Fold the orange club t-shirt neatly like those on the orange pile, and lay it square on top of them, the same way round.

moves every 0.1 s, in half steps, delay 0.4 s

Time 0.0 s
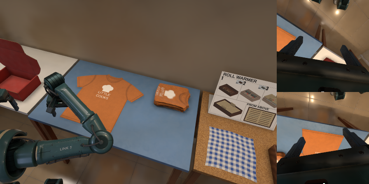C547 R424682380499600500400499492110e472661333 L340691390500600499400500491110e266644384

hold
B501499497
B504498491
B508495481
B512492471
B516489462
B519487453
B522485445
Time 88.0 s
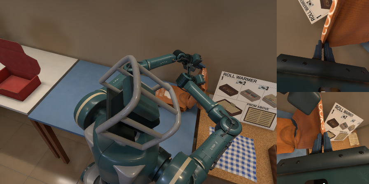C547 R604683440571553546567428480006e599659348 L614684477585550515448584516007e499663438

hold
hold
hold
hold
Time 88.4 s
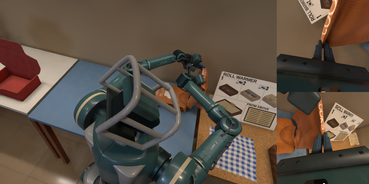C547 R604683440571553546567428480006e599659348 L614684477585550515448584516007e499663438

hold
R500506496 L502506496
R501514494 L502514492499502502500
R500518491 L502520492
R500520491 L501520494
R499518493 L498518495501500503500
R497516496 L496516495500502504500
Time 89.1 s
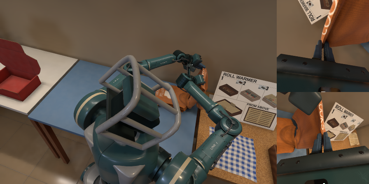C547 R604684440571553546567428480006e600659348 L615685477585550515448584516007e499663438

R491512500 L491514500
R483512502 L484512505498502504500
R474510507499502502500 L475510509500502504500
R466508509500502504500e484492521 L468506510500502504500
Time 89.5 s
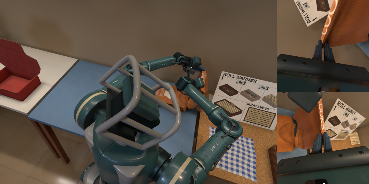C547 R604688439571553546567428480006e601661347 L615689475585552514447583516007e499664439

R462508512499502506500e481486524 L462508512500502504500
R459508512499502506500 L461508513500502504500
R462512512501502507500 L463514514500502504500
R464512513502500505500 L466512513500504504500
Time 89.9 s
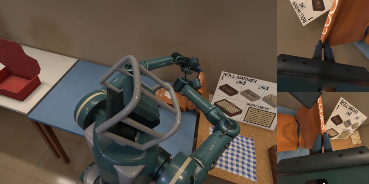C547 R600690439571554545567429479006e599663349 L611691476583554512445581517007e496665440

R467512512502500505500e484494517 L467512512499504506500
R467512512501500507500 L467514512499502506500
R467512512501502507500 L467514512501502507500
R468518510501502507500 L468516510501504507500
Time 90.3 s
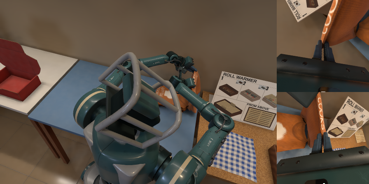C547 R592692442569557544570432478006e595661353 L602693479582557511442580518007e489665444

R468516510502500508500 L469516511499504506500
R470516509502500508500 L471518512499502506500
R470518509501500507500 L471518512501502507500
R470518509501502507500 L472518510501502507500
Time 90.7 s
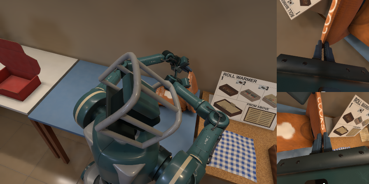C547 R585695445566560544573436478006e591661357 L595696481579561509439577519007e484665446

R472518510501502507500 L472518510499502506500
R475518509501500507500 L475520509499502506500
R476518507501500507500 L477518508499502506500
R477518506501502507500 L477518508501502507500
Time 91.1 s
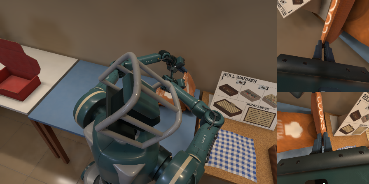C547 R579699447563563545577440477006e587664360 L589700484576564507436574520007e480666448

R478516507501502507500 L477518508501502507500
R478516507 L481518506500502504500
R484516505500500504500 L486516506500502504500
R486516504500500504500 L486514506
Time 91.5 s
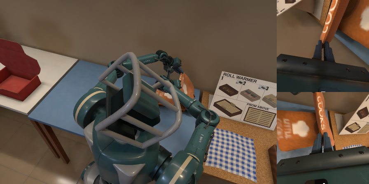C547 R574703449560566545580445476006e584666362 L584704485573568506433571520007e477667448

R486512504502500505500 L488512505500500504500
R487510502500500504500 L488510505
L495506502
hold
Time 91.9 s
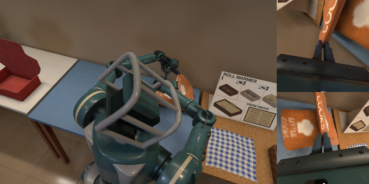C547 R570706450558569544581448475006e581668364 L580707487571571505430568522007e475668449

R500500500
hold
hold
hold
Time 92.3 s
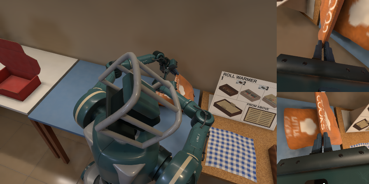C547 R568708450556570545583450475006e580669364 L578709487570572505429567521007e474669449

R495504502501500503500 L495504502501502503500
R489510503502502505500 L489508503500502504500
R484514505502502505500 L485514508500500504500
R481516506502500505500 L482518508501500507500
R478520507501500507500 L478522507501502507500
R478522507502500510500 L478522507501502507500
R476524507502500510500 L477526508502502510500
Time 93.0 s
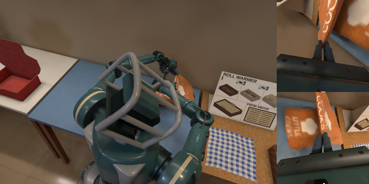C547 R567709451555571545583451475006e579670364 L577710487568573504428566522007e474669449

R474526507502500510500 L475526509501500512500
R474528507502500510500 L475528509501500512500
R474528507502502510500 L473530508502500513500
R474530507502502513500 L476532507502502513500
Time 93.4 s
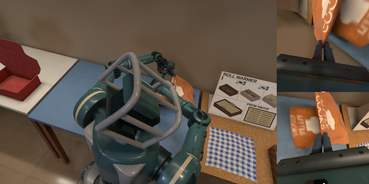C547 R563713452551573545586456474006e577672365 L573714489565576504426563523007e472670449

R474530507502500513500 L476530507502502513500
R476530507501500512500 L477530508502502513500
R476528507502500510500 L477530508502500513500
R477526506502500510500 L478528507503500511500
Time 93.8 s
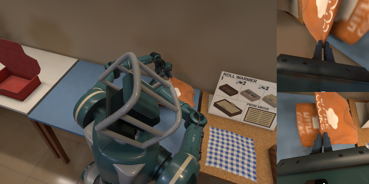C547 R558719454547576546588462473006e574676366 L568720491558581504421556524007e472670449

R479526505502500508500 L478526507502500508500
R481522506502500505500 L480522508502500508500
R481520506502500505500 L483520507502500508500
R484516505 L486516504502500505500
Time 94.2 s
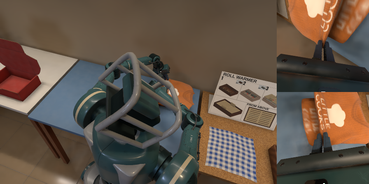C547 R552726456540579546591470472006e570679367 L562727492551586505416548526007e472671449

R488514505501500503500 L489514503
R492508502 L494510503501500503500
R496506500
hold
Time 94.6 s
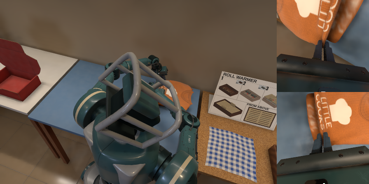C547 R548731457537580547592474472006e568682367 L558731494545589506413542527007e471672449

L499500502
hold
hold
hold
